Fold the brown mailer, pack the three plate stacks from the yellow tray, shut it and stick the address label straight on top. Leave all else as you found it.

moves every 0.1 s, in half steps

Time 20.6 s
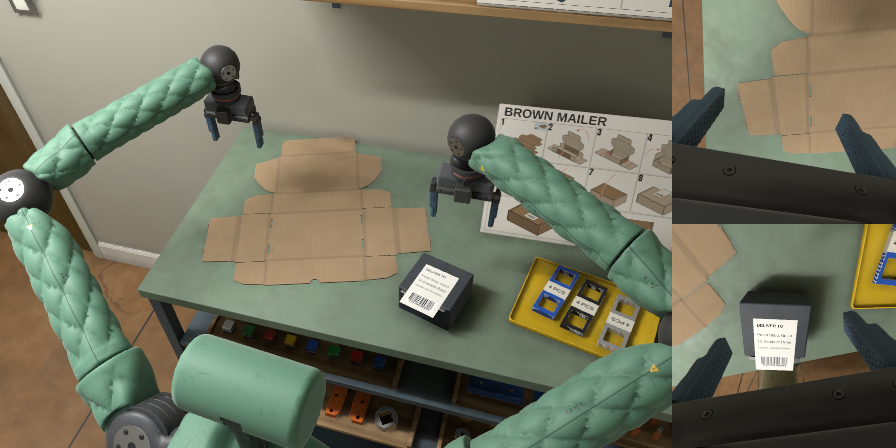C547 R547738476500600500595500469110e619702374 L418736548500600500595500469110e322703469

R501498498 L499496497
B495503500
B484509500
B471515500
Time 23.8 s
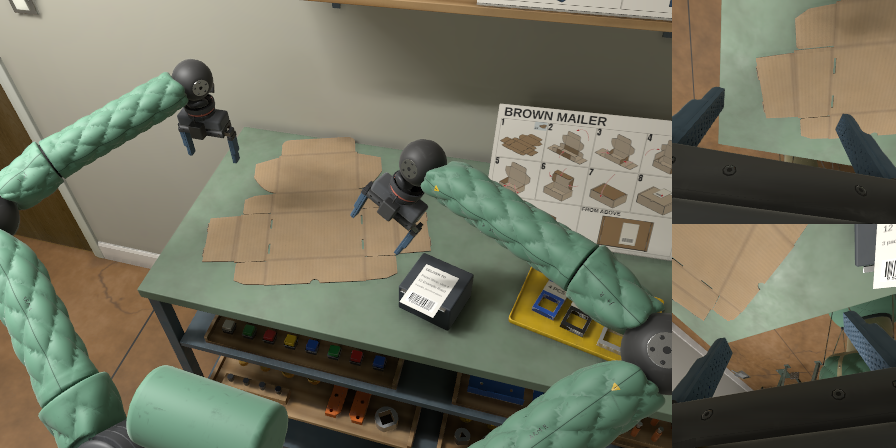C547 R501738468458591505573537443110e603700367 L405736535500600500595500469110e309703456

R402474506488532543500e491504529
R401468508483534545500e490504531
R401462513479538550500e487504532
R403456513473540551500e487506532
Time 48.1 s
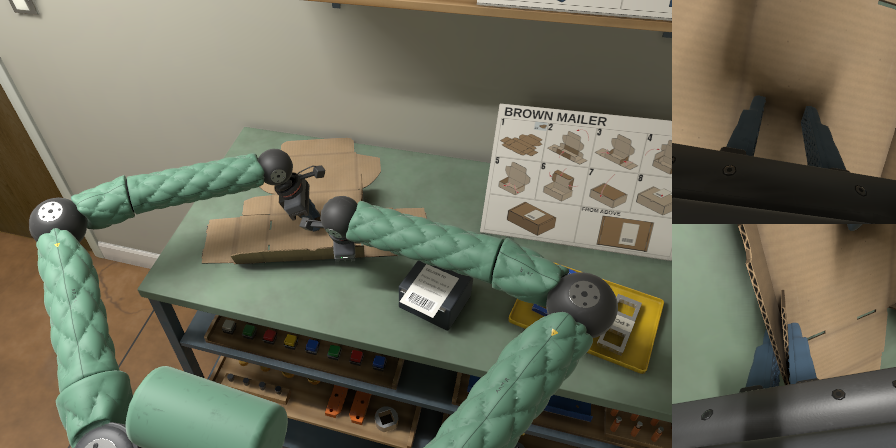C547 R483783496499593537498463593010e590727409 L463791528537593501502500400037e326732479

R501490503503500499520
R502472496
R503450490502500501527
R499438493494498504500e495480496
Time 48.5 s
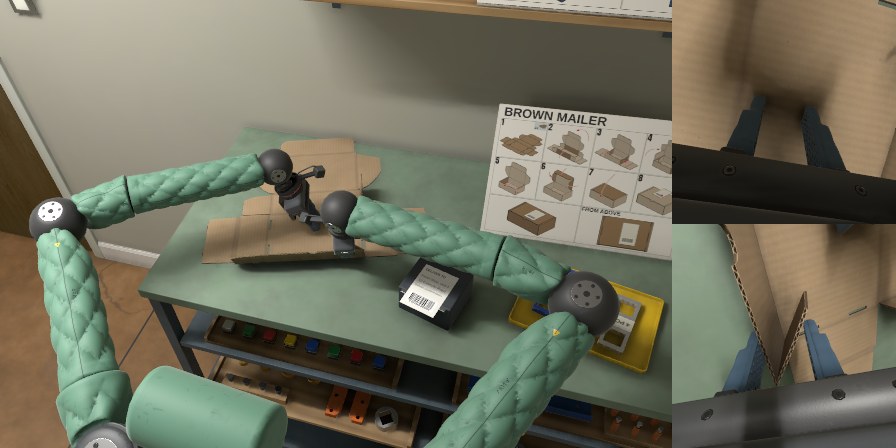C547 R483778495499593537498463593038e590725408 L463791528537593501502500400037e326732479

R494436508487498509512e485484508
R482454533478496514500
R476482555471496519512
R474496568468496520500
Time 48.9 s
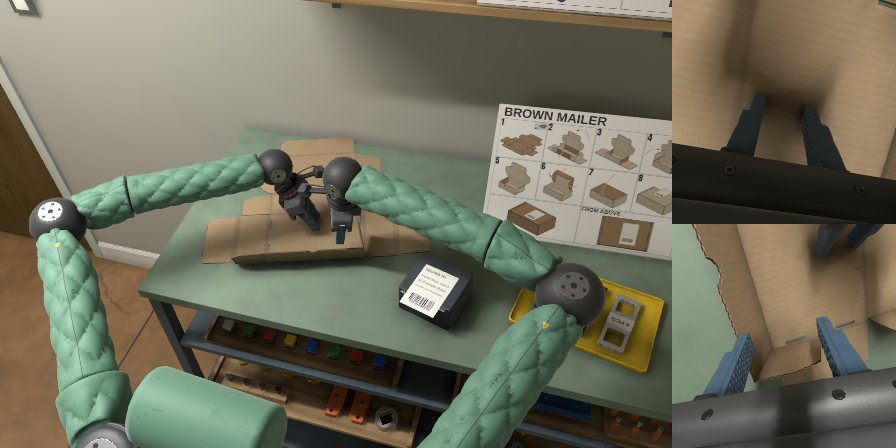C547 R480769501490597523499477597062e585724413 L463791528538593501502500400037e326732479

R474500568468496520509
R475520561471496519500
R479544552476498517500e456554554
R491572529487498509500e476554535
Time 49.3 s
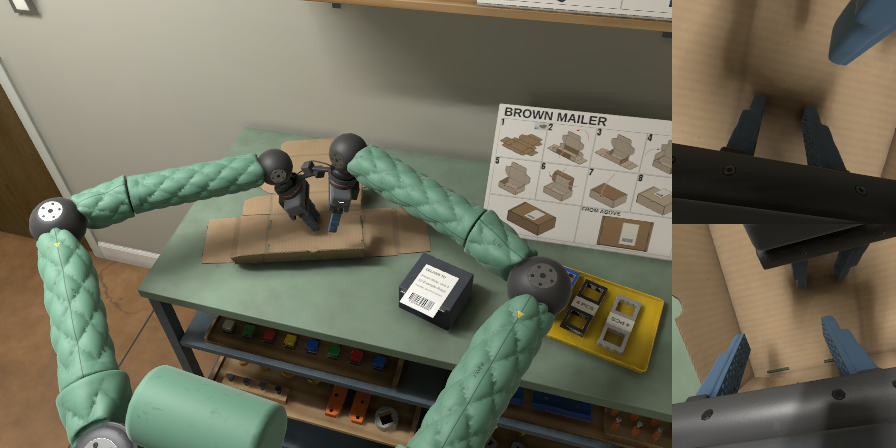C547 R474775516475597500498500600071e576734425 L463791528538593501502500400037e326732479

R498586508496500503500e495554520 L504516497
R504578497e504548511 L504496497
R502552496e500534509 L497468496499500502497
R500530496e499526506 L475438483502500505500
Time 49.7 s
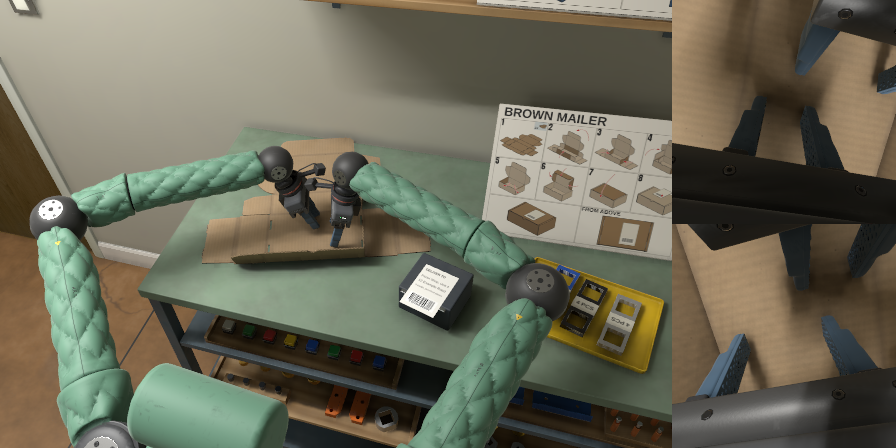C547 R474790517475597499498501600071e577741426 L463788528536593500502500400034e326731479

R499518493e497520507 L446420465504498511493
R500512491e497518507 L426424451507498514500
R500518491e497520507 L419438450507500517495
Re497520507 L415444451507500519500
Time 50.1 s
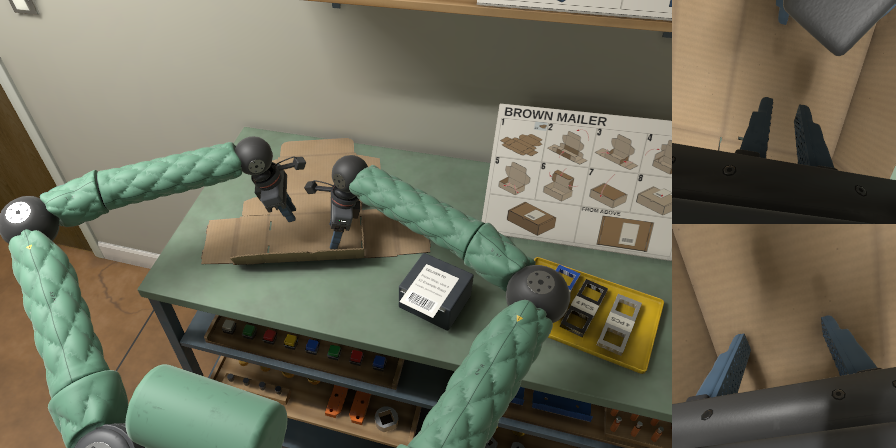C547 R474791516475597500498500600071e577742426 L447773519527596505502505400023e316723471

L417448447507500519495
L422458436510498520500
L428472423513498519497e455482459
L442490412516498519500e459484460
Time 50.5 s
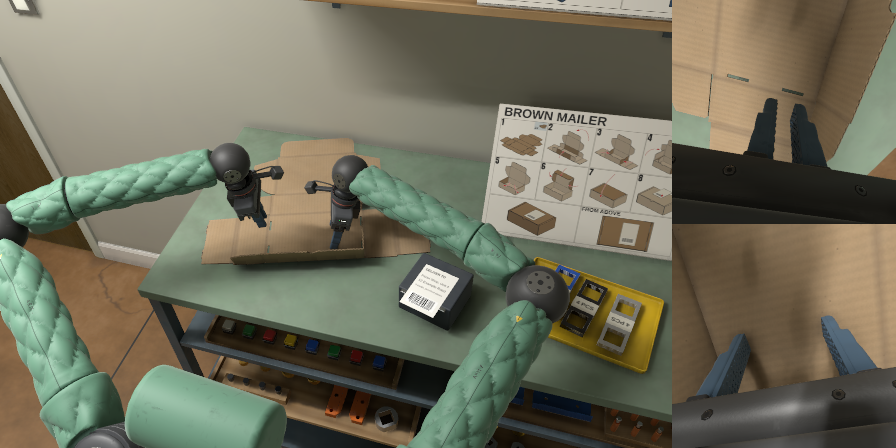C547 R474791516475597500498500600071e577743426 L431766506515598514503513401015e304718462

L451502403518498518497e464488465
L455510403521496517500e468492469
L456514406521496517500e471494473
L461532424517498515500e479504483
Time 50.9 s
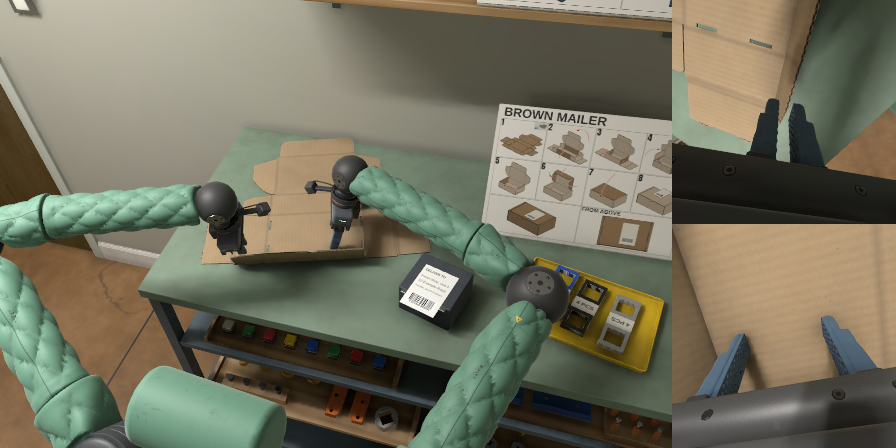C547 R474791516475597500498500600071e577743426 L422768489505596527503527404012e296716453

L470552450512498512500e488514497
L481574489507498508500e497528512
L495578524503500504518e505534522
L502550547e509524522
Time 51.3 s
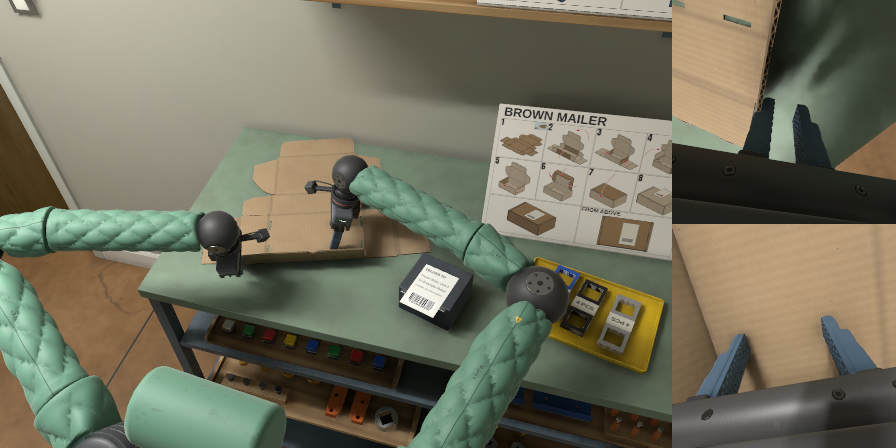C547 R474791516475597500498500600071e577743426 L418784487499594533502533406029e294720454

L509508555500500500534e516508519
L528488549
L547490540500500500508
L564488524
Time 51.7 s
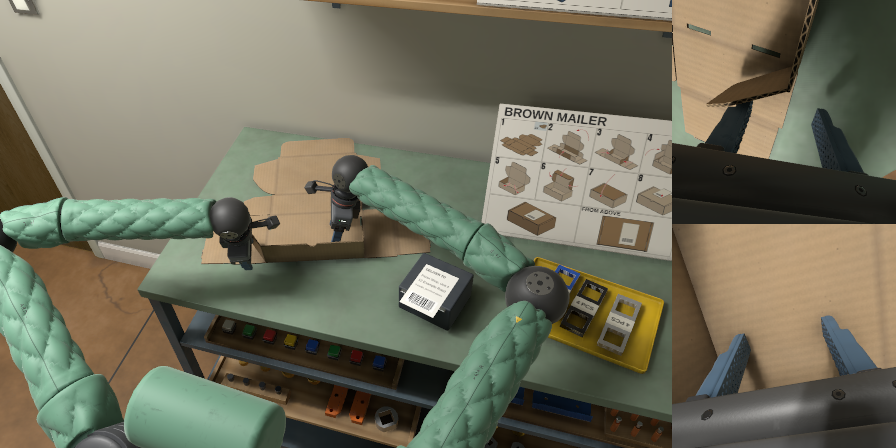C547 R474791516475597500498500600071e577743426 L424782496499594533502533406059e300719458

R503518495 L569490513500500500488
L572494503e570474538
L568498497500500500461
L560500491
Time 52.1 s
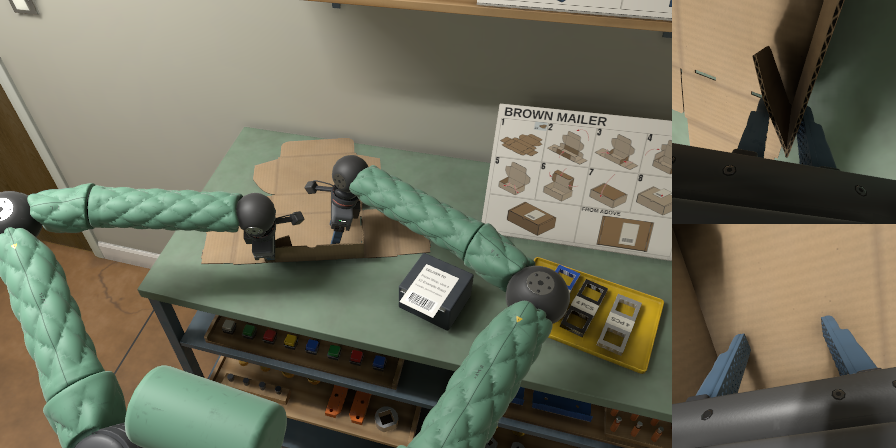C547 R474791516474597500498500600071e577743426 L438782497498595533502533406020e313713465

L546502487
L528500489501500498480
hold
hold
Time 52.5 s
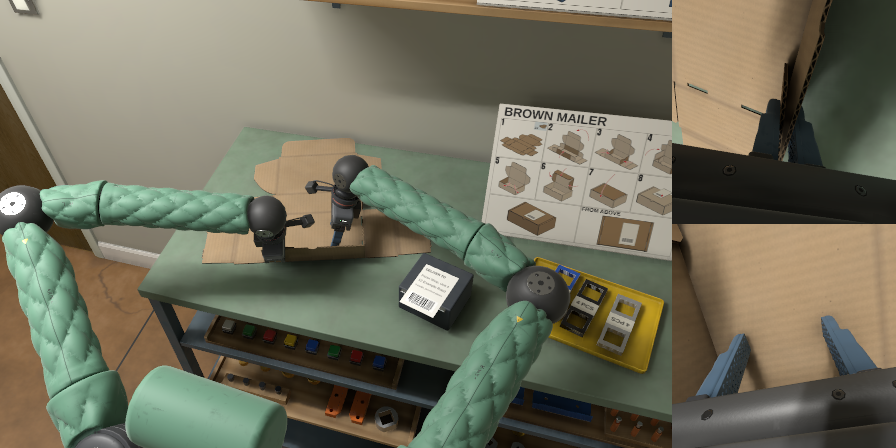C547 R475791516475597500498500600071e577743426 L442783495499595532502532405010e319712468

hold
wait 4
L503494504503500499518
L505488504503500499520
L502474496
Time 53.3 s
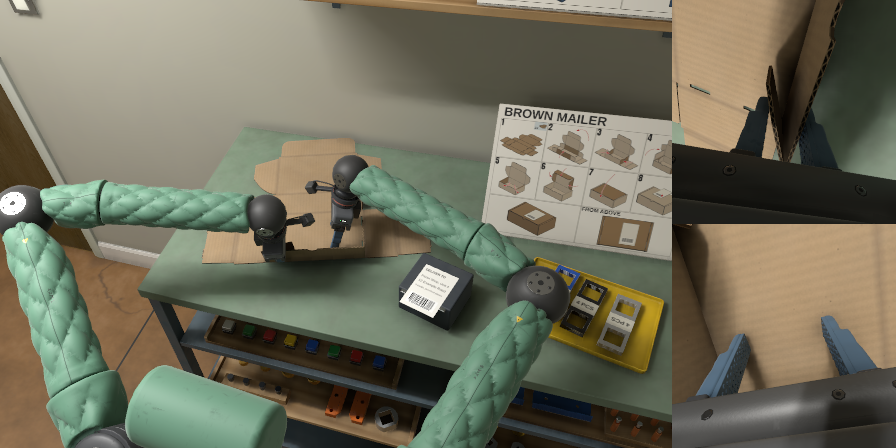C547 R475791516475597500498500600071e577743426 L443782496499595533502533405029e319712468

L499456488e499486493
L492436489496494498500e493480486
L484428497492488498492e490482484
L473448518487480496500e486500491
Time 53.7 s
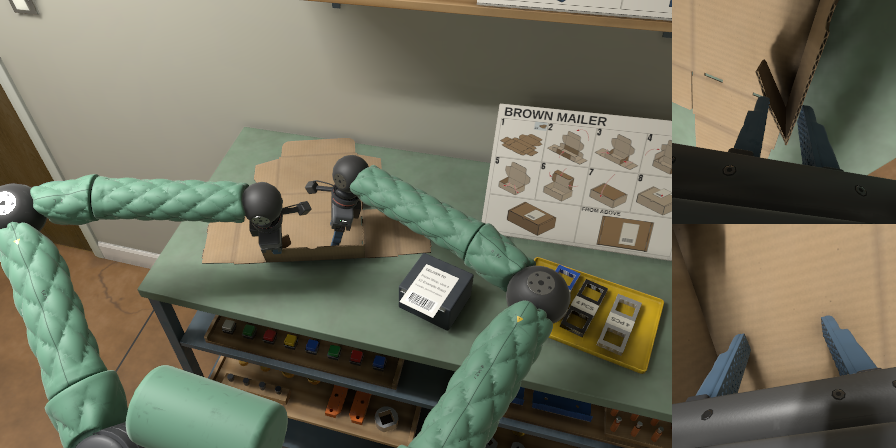C547 R475791516475597500498500600071e577743426 L441771495498595530506530405026e317708464

L468472538483472494488
L464488552478468494500
L466490553478468494495
L467490551480468495500
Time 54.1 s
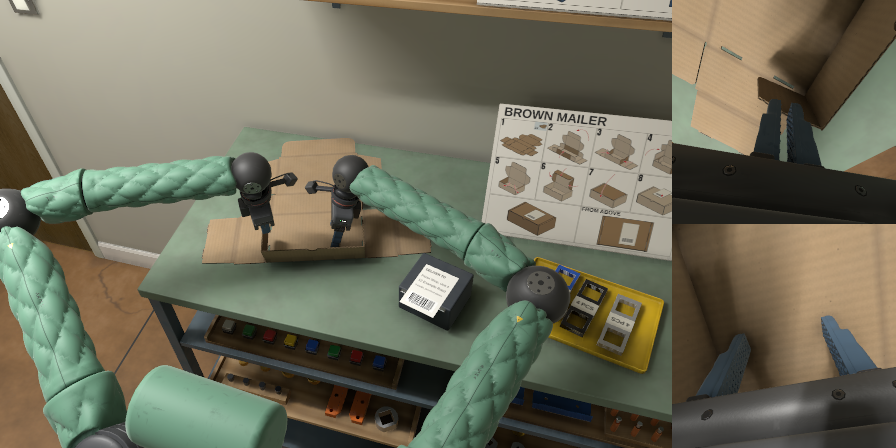C547 R475791516475597500498500600071e577743426 L434767504498599516527516405008e313711464

L468490549482468496492e499514506
L467494551482468496500e501512507
L466498553485468495500
L463508555490466497500
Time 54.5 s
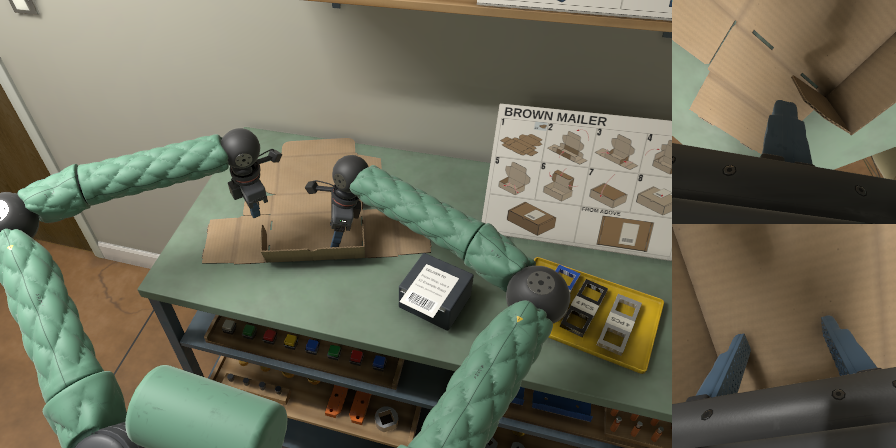C547 R475791516475597500498500600071e577742426 L427766515499600503549503413000e311713464

L463518555495462502500
L463524553498462504500
L464528552503462504500e506512510
L464530552503464504500e509508509
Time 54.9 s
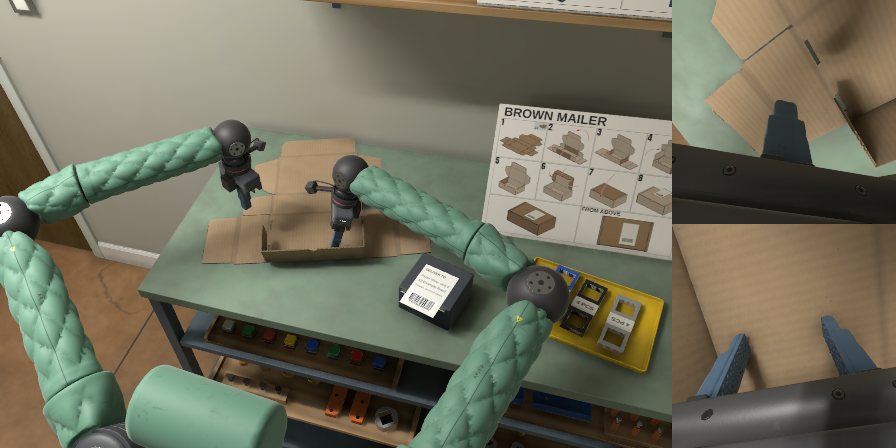C547 R475791516475597500498500600071e577742426 L419772527497600500570502429000e310716465

L463530553502464505500
L463530555502462505500
L464532552503462504500
L466544548503466504500
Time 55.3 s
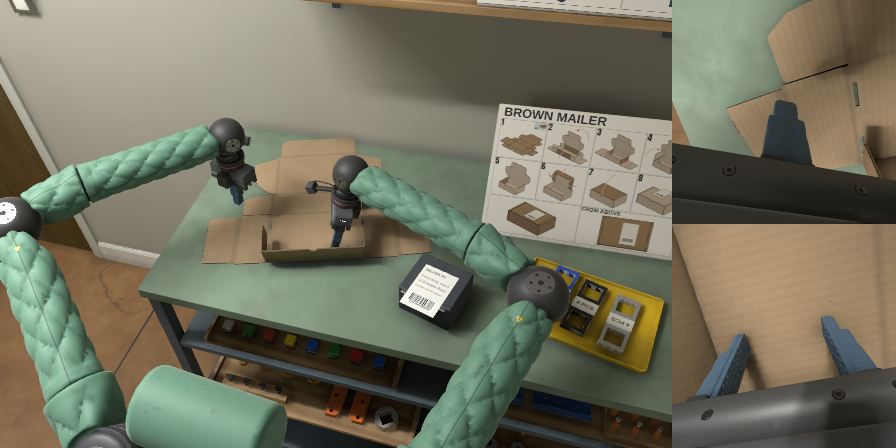C547 R475791516475597500498500600071e577743426 L411779539495600500587504450000e311719466

L471554542503470504500e516520519
L483552525501482503500e516518519
L497542507502492501500e515514516
L503528499e511516514
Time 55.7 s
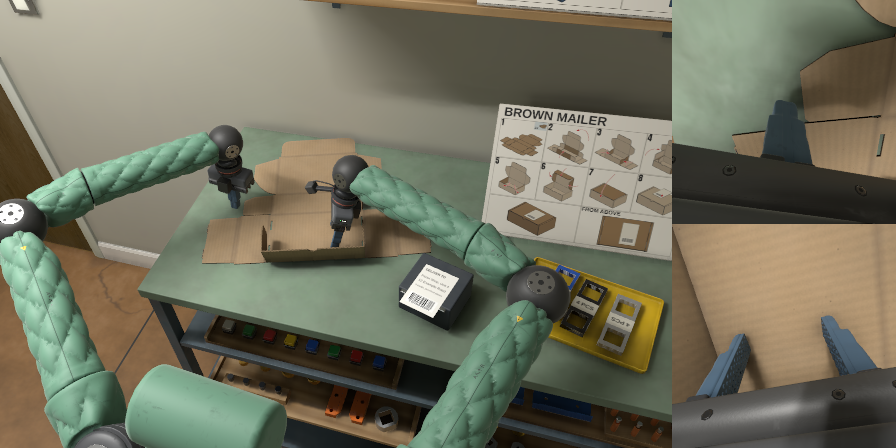C547 R475791516475597500498500600071e577742426 L407790545493600499593506463000e311721468

L504516497
L507508499
L511502496
L514498498
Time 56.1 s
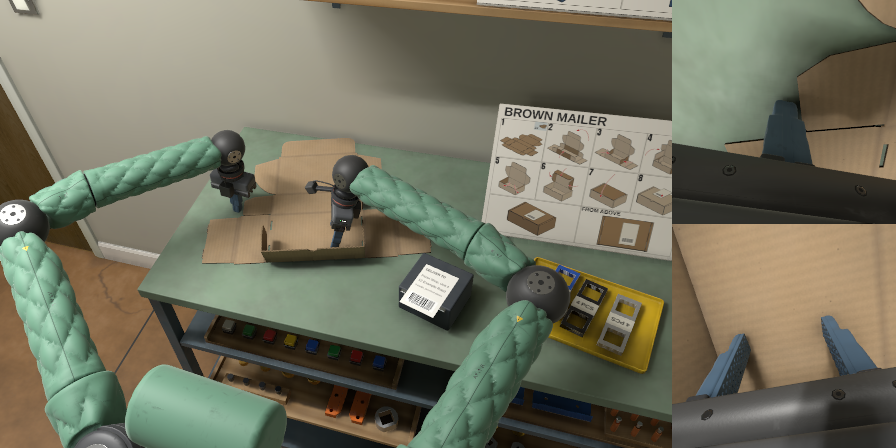C547 R475791516475597500498500600071e577742426 L408792545493600500593507464000e312723468

L514498498
L510496498
L505490498
L505478498
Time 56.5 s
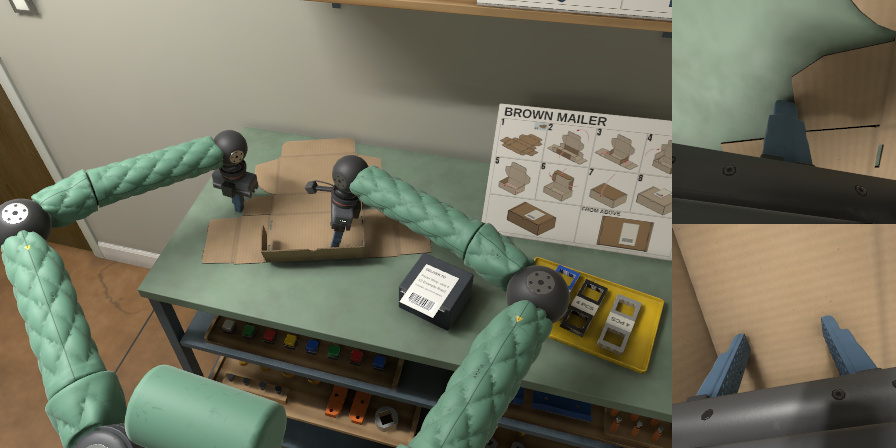C547 R475791516475597500498500600071e577742426 L409792545492600500593507464000e313722469

L510464498499500497500
L516456499500500491500
L517458497501500489500e507498503
L502486496500502496500e505500503
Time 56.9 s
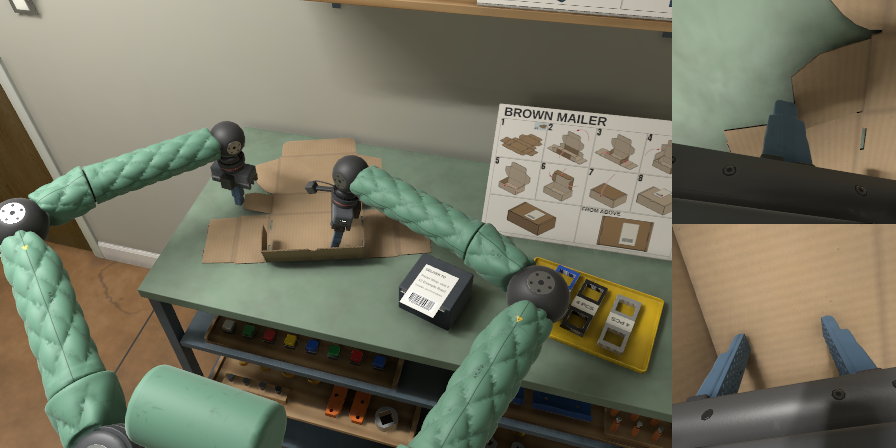C547 R475791516475597500499500600071e577742426 L411785545497600500593503464000e312721468

L484518497500502504500
L479536497501500507500
L488534497500500504500
L504516497
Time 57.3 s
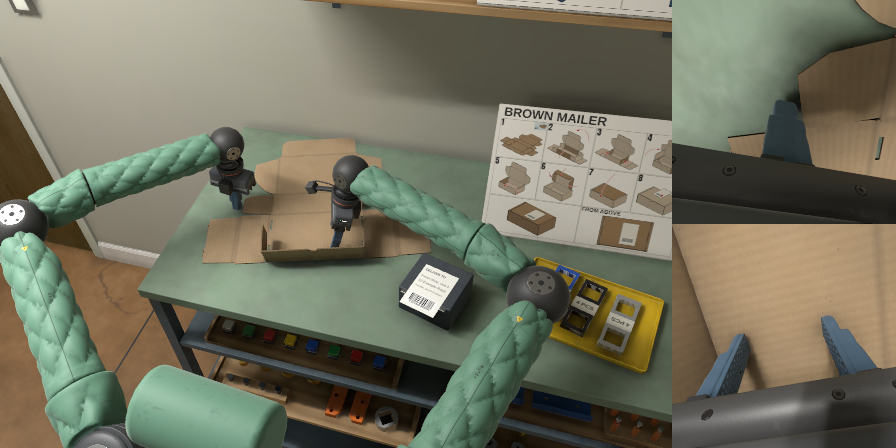C547 R475791516475597500499500600071e577743426 L408791545493600500593506463000e311723468

L516498499
L522474500502500496500
L523460498500500491500e514494507
L532450498501500485500e511496505
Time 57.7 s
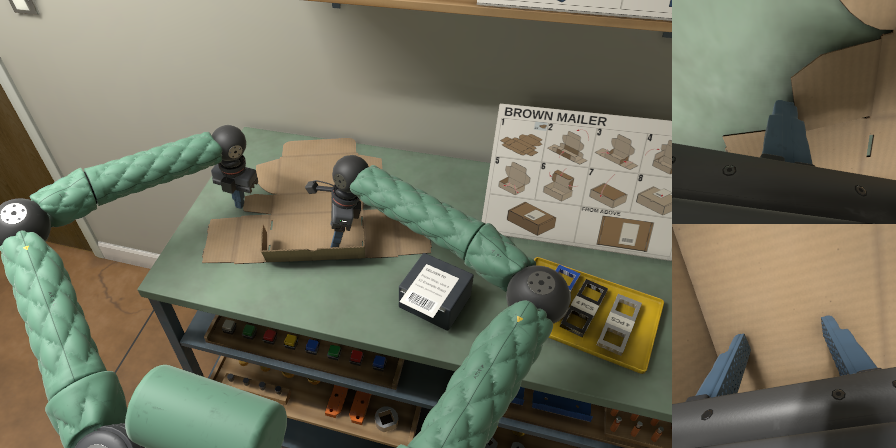C547 R475791516475597500499500600071e577742426 L410788545496600500593504464000e312722468

L543448498501500479500e511498505
L559450497501500474500
L572458497501502470500
L585478498499502469500
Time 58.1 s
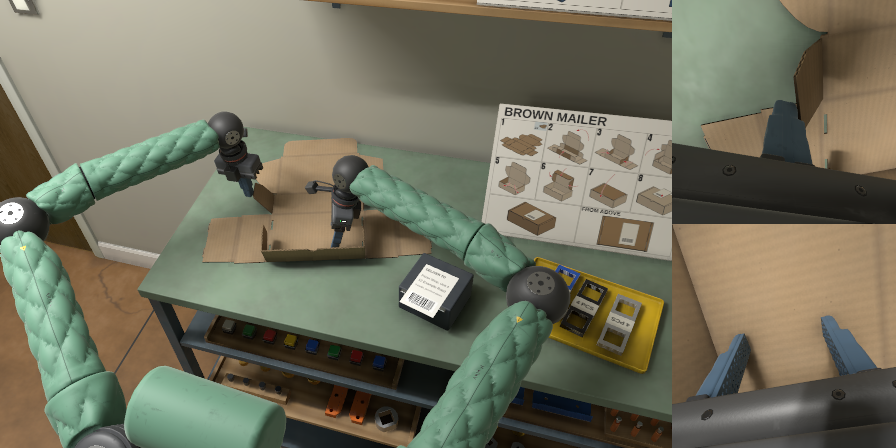C547 R475791516475597500499500600071e577743426 L421778545512599500592489463000e313721468

L589494500500500471500e527524526
L585514498501500480500e541516531
L579530498501500489500e549514532
L561542498500500496500e547518531
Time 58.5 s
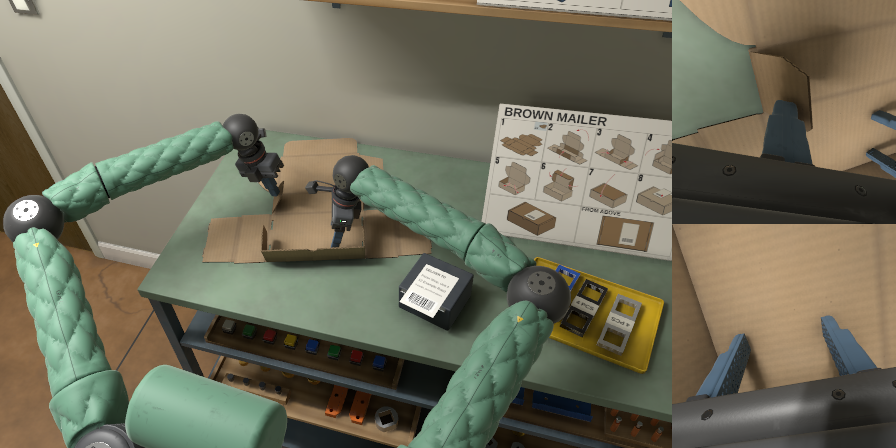C547 R475791516475597500499500600071e578742426 L438780545526596500590475463000e319724473

L545546499e538522527
L528544498e529522523
L517538497e523520517
L510524498
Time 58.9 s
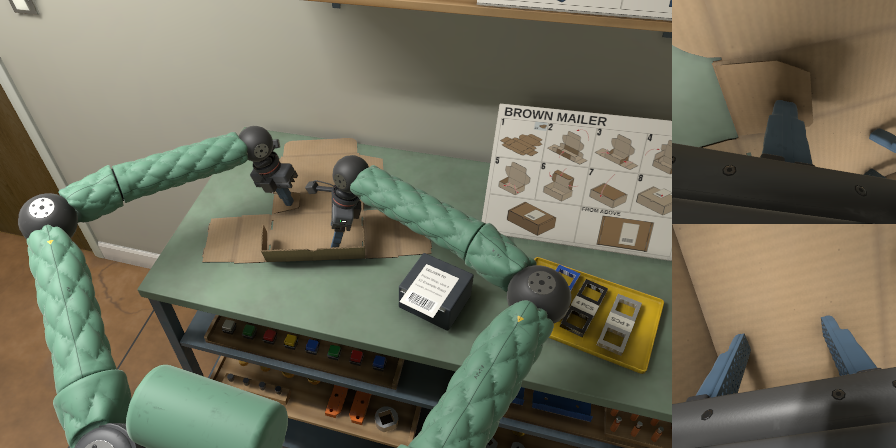C547 R475791516475597500499500600071e577742426 L445790545527596500590475463000e324727476

hold
hold
L496482498
R497514496 L488460497500500500510
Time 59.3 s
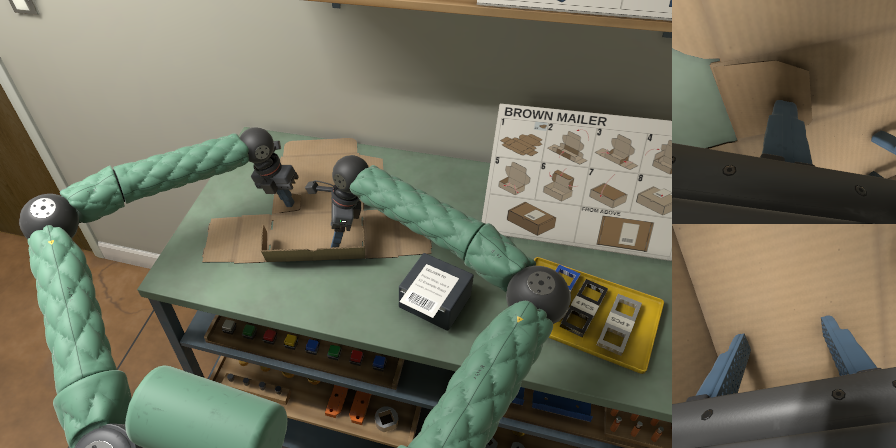C547 R475791516475597500499500600071e577742426 L445789545527596500590475463000e324727476

R497490496 L480444499493496505509
R497458496e491488505 L477444502483492512516e532478507
R500416496501500503500e488466501 L479452503476488517500e549476514
R503390488504502500492e491452496 L479460501473486518517e554480517
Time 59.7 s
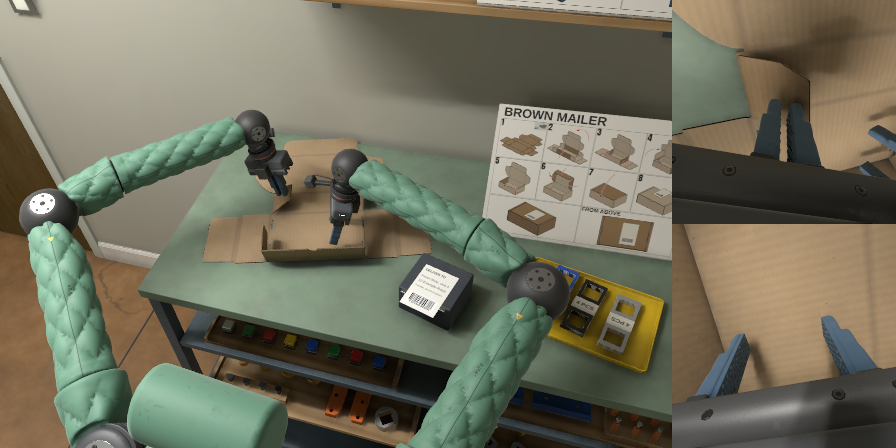C547 R474784516475597500499500600071e577738425 L440779547520597491593478470009e326722476

R507412466516504494500e509456480 L480468499473486518500
R508448446528504489482e529462463 L480470504473486520505
R511480434533506487500e542474454 L483476507473486520500
R512496433536506486491e540476453 L486482511473486518500
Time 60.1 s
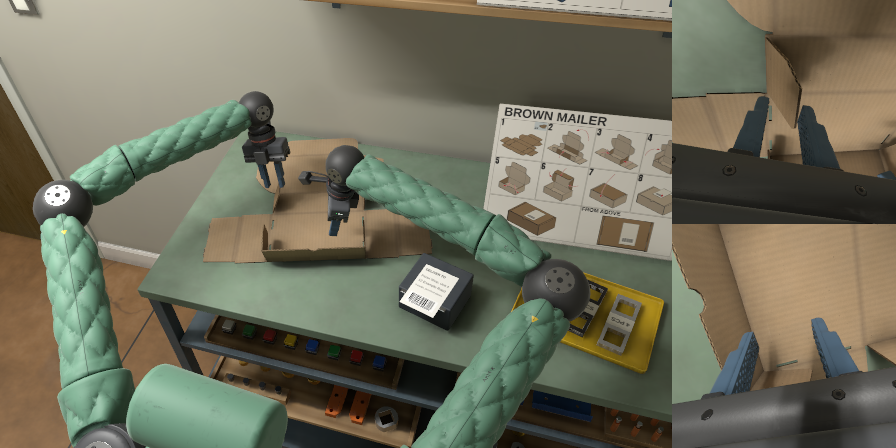C547 R476771507481597516502484599053e583728417 L436774548509596473598486484030e335718478

R512502433536504486500 L485492513473488516500
R509502429538504485491 L487500514471488515500
R510500427538504485500 L487504514469486514500
R510502432536504486492 L491506509472488513496
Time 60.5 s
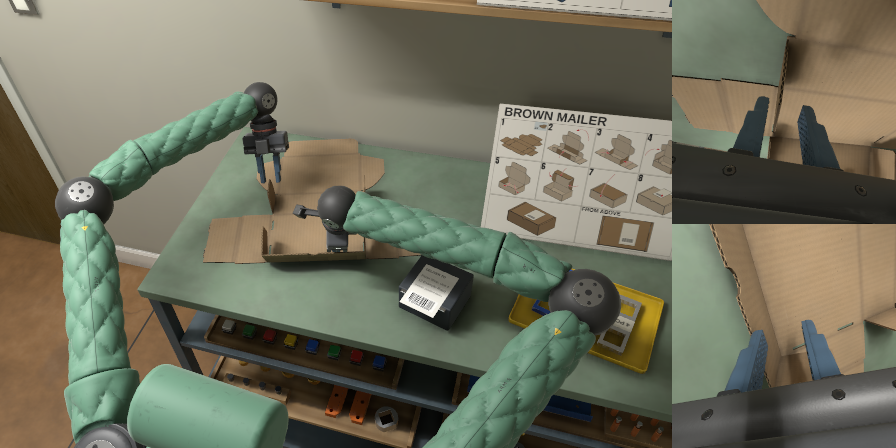C547 R478772493492590542502458591035e591722406 L433773551502589455600495495030e345721482

R511514450530504488500e515492478 L492518498479490512500
R508528475522504491497 L497526488488494507500
R504540502512502493500 L497520488
R499544520 L499508493
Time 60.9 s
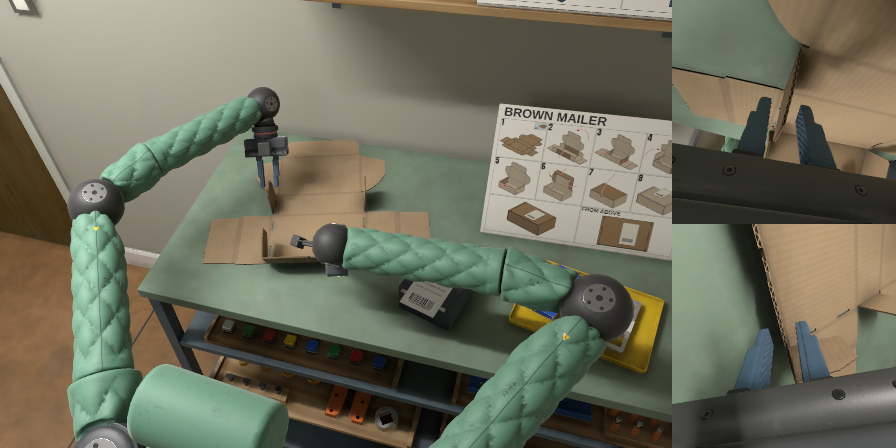C547 R479777487500582557500443582024e593721403 L432778550500584445600500500026e348725484

R500528518500500500500
R502510505
hold
R500496496
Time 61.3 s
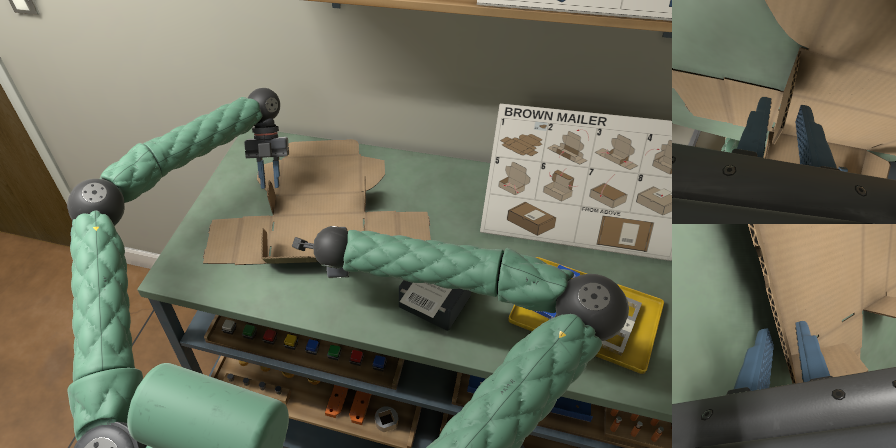C547 R479781490500582557500443582024e592724404 L432778550500584445600500500026e348724484

R499498497500500500476 L502498496500500500474
L501498498
hold
hold
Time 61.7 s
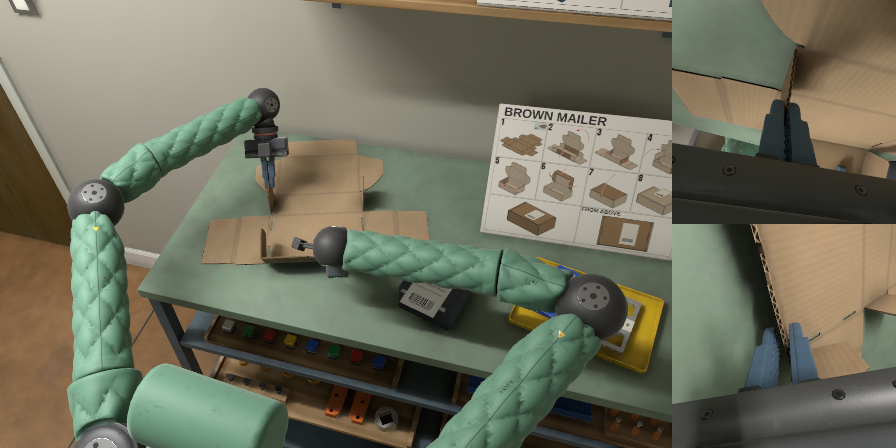C547 R479781490500582557500443582004e592724405 L432778550500584445600500500002e348725484

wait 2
R501496498
R501496498
R501496498500500500500
R501496503493500501500 L502494492509500500500e511494501
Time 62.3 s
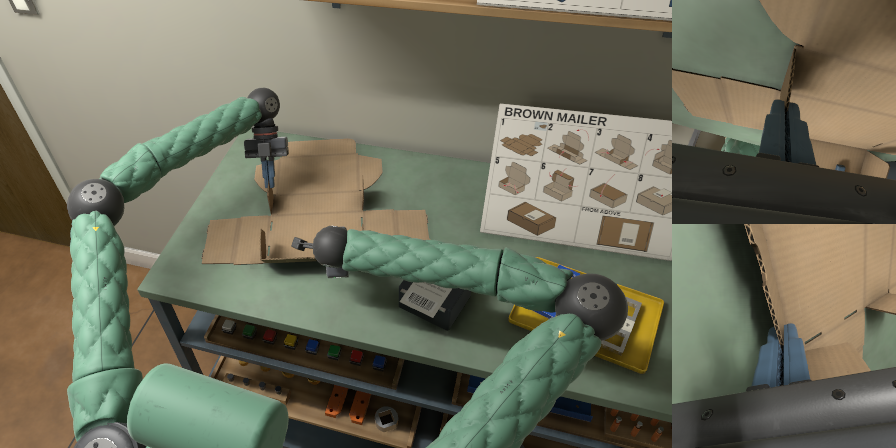C547 R479781490500582557500443582003e592724405 L432778550500584445600500500002e348725484

R501496507482500500500 L502490486520500501500
R499494511471500500500 L501488479529500500500
R499492515467502500500 L500488476533502500500
R500494518464502501500e468502535 L501488474536502499500
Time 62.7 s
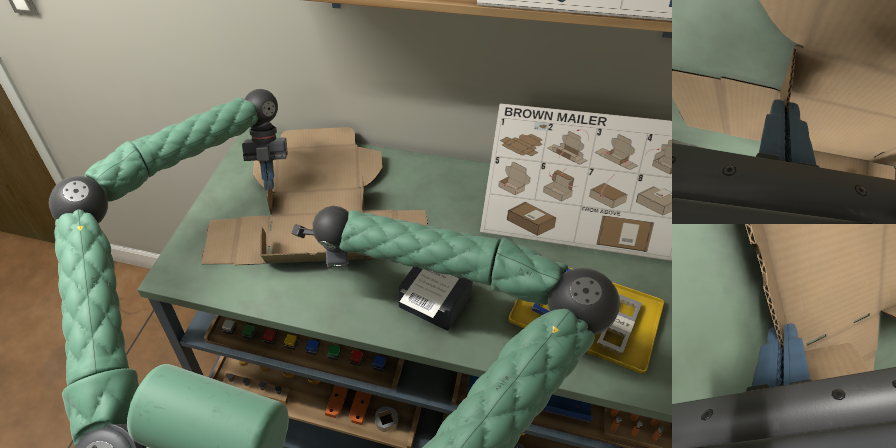C547 R479781491500591543499457591003e589723408 L432776548499591459600501501002e340718479

R500494518464502501500 L501490474536502499500
R500494518462502500500 L502492472536502499500
R500492518465502499500 L504492473536502499500e469480476
R501492516470502499500 L503496470536502499500e469480476
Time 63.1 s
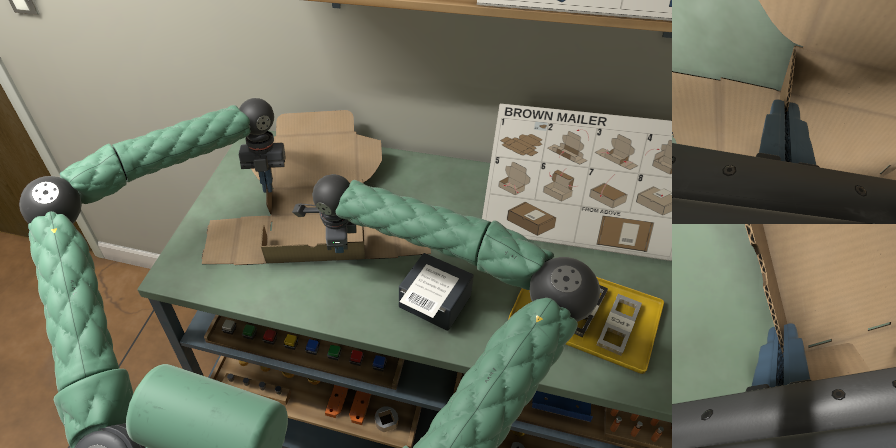C547 R479779495500599513499487599003e582723415 L432774543500599489600501501002e330711473

R501492512478502500500 L503498470536502499500e471482477
R502494505488502501500 L501500470536502499500
L503502470537502502500
L503504470537500502500
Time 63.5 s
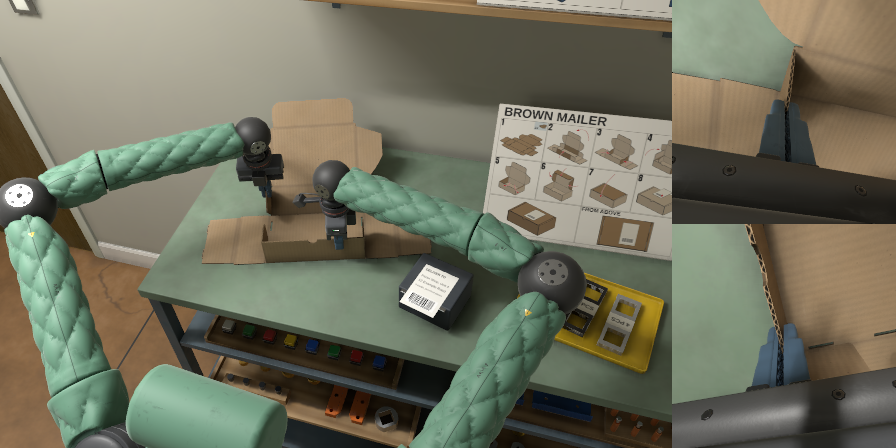C547 R479779497500600501499499600003e579724418 L432773538500599513600500501002e322706466

L503508470535502501500
L500510471535502501500e485492486
R500496500 L500512471535502501500e488490488
L500514471535500501500e492498494
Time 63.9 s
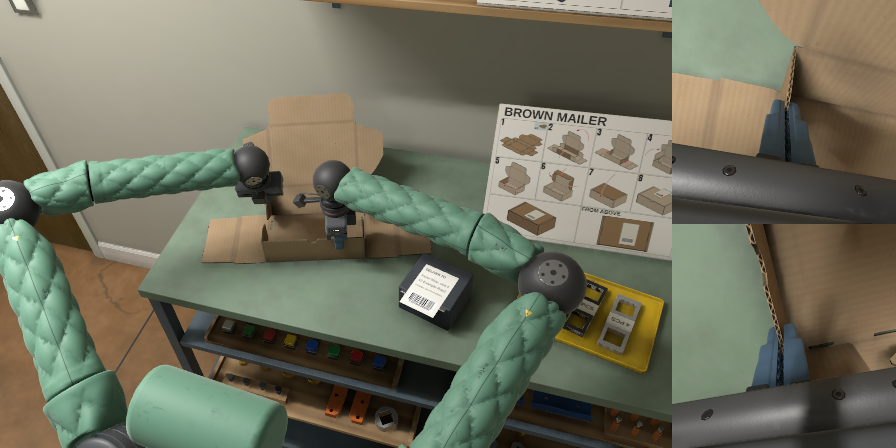C547 R479779497500600501500499600003e579724418 L432773533500591541600500500002e317703461

L500516473533500500500e491518505
L501518474532500502500e489536515
L500520476532500502500
L501522479532500502500
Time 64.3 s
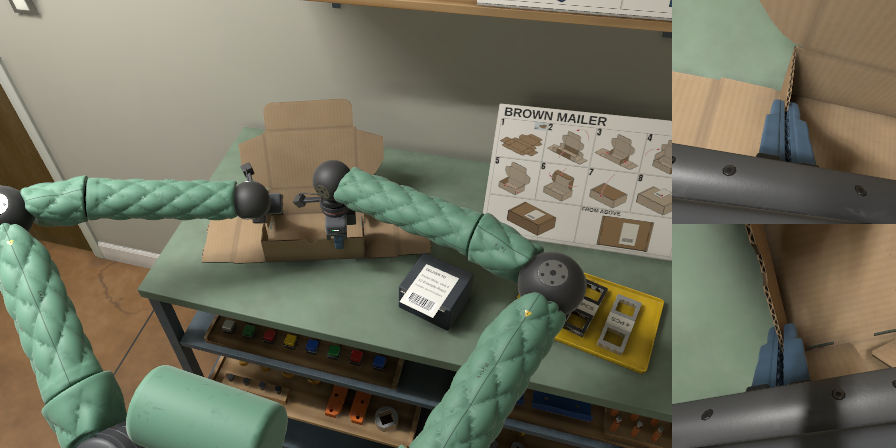C547 R479779497500600501500499600003e579724418 L432776528499574568600500501002e313706461

L501522479530502501500
L502520481526502501500e505534522
L501516485518500500500e500548527
L500514491509500500500e502540523
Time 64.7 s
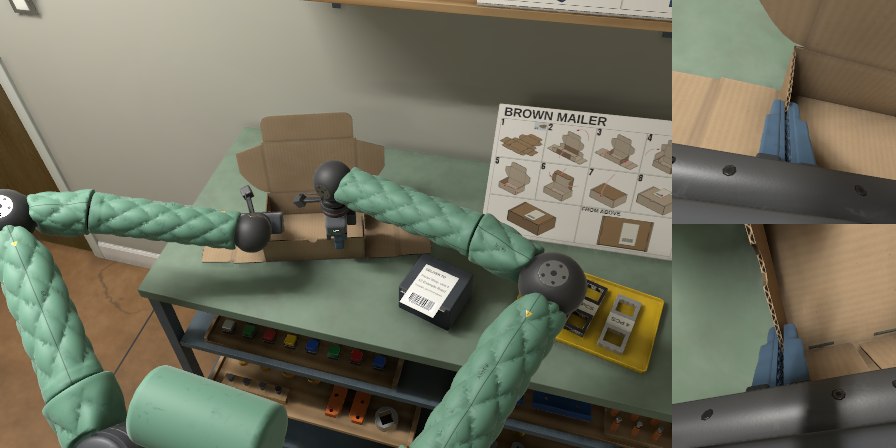C547 R479779497500600502500498600003e579724418 L432778525500558581600500500002e312711463

L500514496
R501496498500500500500
R501496498
hold
hold
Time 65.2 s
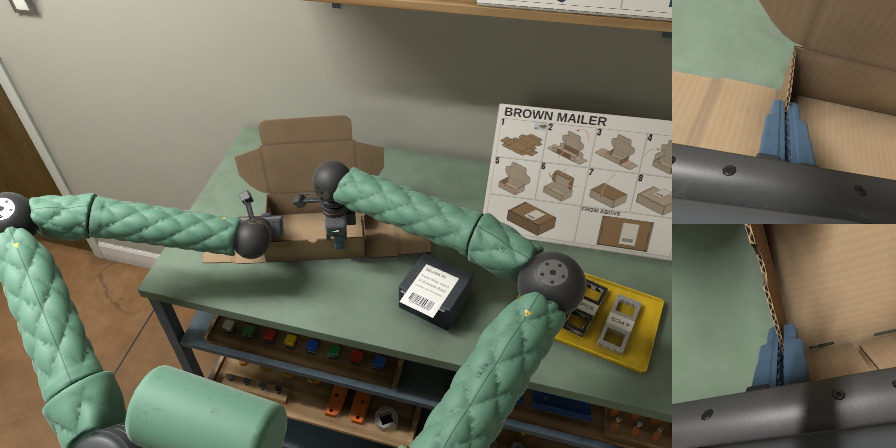C547 R479779497501600502500498600003e579724419 L432779524500554584600500500002e312713464

R501496498499500502521
L501510498493500501500
hold
hold
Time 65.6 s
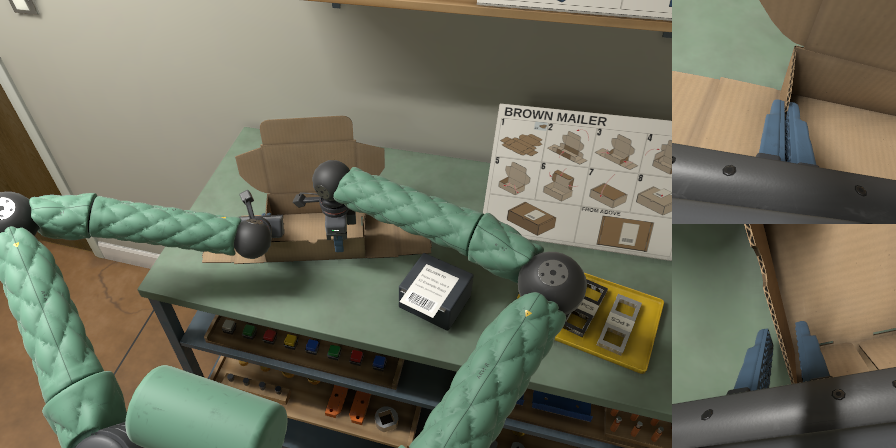C547 R479779497500600502500498600024e579724419 L432779524500555584600500500002e312713464

hold
hold
R502482496
R501456498
R512434503500504500497e491474496
